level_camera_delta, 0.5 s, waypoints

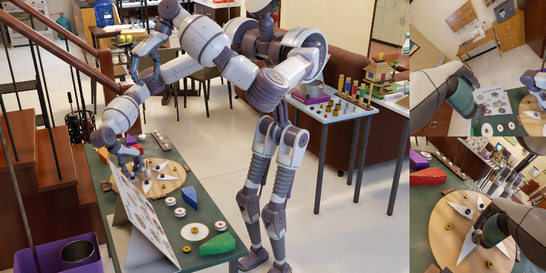R -378 969 1652, -1 100 0, 83 1 56, 14, tips 21 41 154, 30 75 154, 6 75 155. L -227 448 1440, 0 100 1, 77 -1 64, 50, tips 22 -23 153, 30 -93 155, 6 -93 154. Camera 1819, -1 43 90, 100 3 0

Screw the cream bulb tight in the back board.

R502501502499582500486t501512496i500493498m500496498 L500500501499500500501t500501501i500499499m500500501
